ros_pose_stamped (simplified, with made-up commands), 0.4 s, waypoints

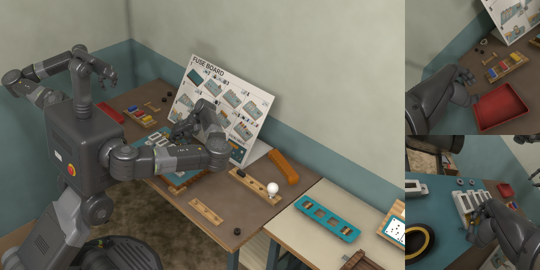R 430 -37 49, 0 0 -100, -65 76 0, 8, tips 18 31 107, 18 62 108, 6 45 64, -10 43 57, -22 42 52. L 362 407 174, 0 0 -100, -100 0 0, 28, tips 15 -25 124, 24 -68 125, 6 -68 126, -10 -40 66, -22 -39 59. Base. Camera -507 -1193 1272, 53 58 -62, 74 -67 1
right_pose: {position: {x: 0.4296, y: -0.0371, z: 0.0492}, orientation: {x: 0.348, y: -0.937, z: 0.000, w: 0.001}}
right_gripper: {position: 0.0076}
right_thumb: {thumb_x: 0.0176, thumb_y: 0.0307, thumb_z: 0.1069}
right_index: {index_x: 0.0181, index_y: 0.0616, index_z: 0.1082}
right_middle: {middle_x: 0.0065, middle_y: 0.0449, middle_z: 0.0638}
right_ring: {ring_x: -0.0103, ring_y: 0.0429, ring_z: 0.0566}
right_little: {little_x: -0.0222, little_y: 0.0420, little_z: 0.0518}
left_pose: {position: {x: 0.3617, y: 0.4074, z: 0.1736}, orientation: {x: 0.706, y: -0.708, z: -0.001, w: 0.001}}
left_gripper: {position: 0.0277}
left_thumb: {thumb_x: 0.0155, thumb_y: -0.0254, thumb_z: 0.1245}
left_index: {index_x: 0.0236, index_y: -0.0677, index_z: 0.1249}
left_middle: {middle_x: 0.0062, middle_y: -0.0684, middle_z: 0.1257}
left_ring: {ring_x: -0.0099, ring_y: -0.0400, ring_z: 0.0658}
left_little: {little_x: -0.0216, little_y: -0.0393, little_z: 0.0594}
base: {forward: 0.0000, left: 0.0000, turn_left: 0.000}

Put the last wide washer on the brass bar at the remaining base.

right_pose: {position: {x: 0.4295, y: -0.0381, z: 0.0493}, orientation: {x: 0.347, y: -0.938, z: 0.001, w: 0.002}}
right_gripper: {position: 0.0114}
right_thumb: {thumb_x: 0.0177, thumb_y: 0.0276, thumb_z: 0.1069}
right_index: {index_x: 0.0182, index_y: 0.0649, index_z: 0.1080}
right_middle: {middle_x: 0.0065, middle_y: 0.0448, middle_z: 0.0639}
right_ring: {ring_x: -0.0103, ring_y: 0.0430, ring_z: 0.0570}
right_little: {little_x: -0.0220, little_y: 0.0419, little_z: 0.0524}
left_pose: {position: {x: 0.3618, y: 0.4073, z: 0.1736}, orientation: {x: 0.706, y: -0.708, z: -0.001, w: 0.001}}
left_gripper: {position: 0.0275}
left_thumb: {thumb_x: 0.0153, thumb_y: -0.0253, thumb_z: 0.1243}
left_middle: {middle_x: 0.0062, middle_y: -0.0685, middle_z: 0.1256}
left_ring: {ring_x: -0.0099, ring_y: -0.0402, ring_z: 0.0656}
left_little: {little_x: -0.0209, little_y: -0.0393, little_z: 0.0587}
base: {forward: -0.0001, left: -0.0001, turn_left: 0.000}
